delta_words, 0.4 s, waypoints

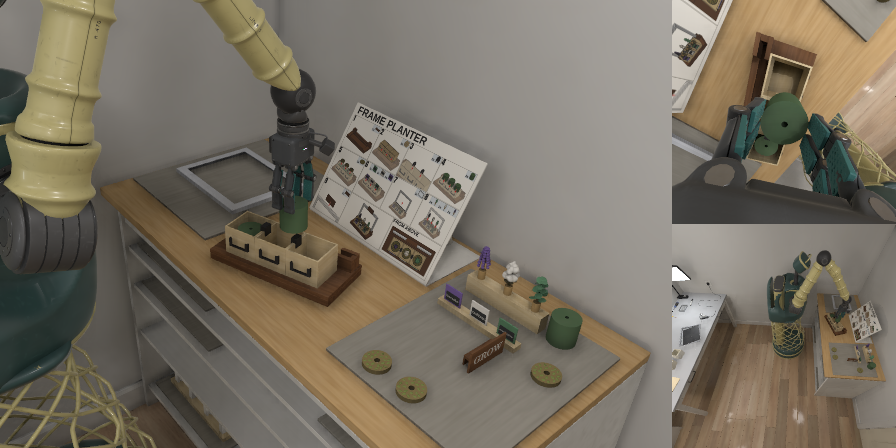R -59 706 1239, 1 100 -1, -52 0 -85, 57. Base. Camera 915, 2 53 85, 100 -4 0

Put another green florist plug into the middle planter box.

R left 27 down 25 away 28 tipaway 0 close 10 B501500500
